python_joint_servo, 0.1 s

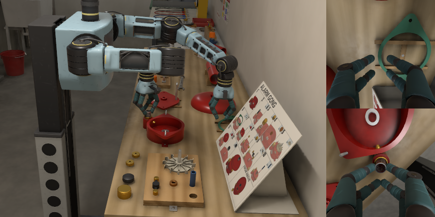R joints 91 3 -106 115 84 -75 -104, 258 59 74, 0 0 -100, -79 -61 0, 17, tips 19 -17 131, 19 17 131, -19 7 127, -19 -7 127. L joints 91 8 -113 55 -76 72 45, 575 64 63, 0 0 -100, 100 1 0, 24, tips 19 20 131, 19 -20 131, -19 -20 131, -19 20 131. Torso joints 770. Base. Camera 335 -1371 733, 0 91 -41, 100 2 4
right.servo_j([1.589, 0.049, -1.847, 2.014, 1.466, -1.314, -1.822])
right.gripper.move(0.017)
right.move_thumb(0.019, -0.017, 0.131)
right.move_index(0.019, 0.017, 0.131)
right.move_middle(-0.019, 0.007, 0.127)
right.move_ring(-0.019, -0.007, 0.127)
left.servo_j([1.587, 0.145, -1.966, 0.967, -1.329, 1.254, 0.791])
left.gripper.move(0.024)
left.move_thumb(0.019, 0.020, 0.131)
left.move_index(0.019, -0.020, 0.131)
left.move_middle(-0.019, -0.020, 0.131)
left.move_ring(-0.019, 0.020, 0.131)
torso.move(0.770)
base.move(0.000, 0.000, 0.000)

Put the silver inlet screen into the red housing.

right.servo_j([1.577, 0.048, -1.864, 2.012, 1.444, -1.300, -1.819])
right.gripper.move(0.003)
right.move_thumb(0.019, -0.009, 0.128)
right.move_index(0.019, 0.004, 0.125)
right.move_middle(-0.019, 0.005, 0.126)
right.move_ring(-0.019, -0.005, 0.126)
left.move_thumb(0.019, 0.020, 0.130)
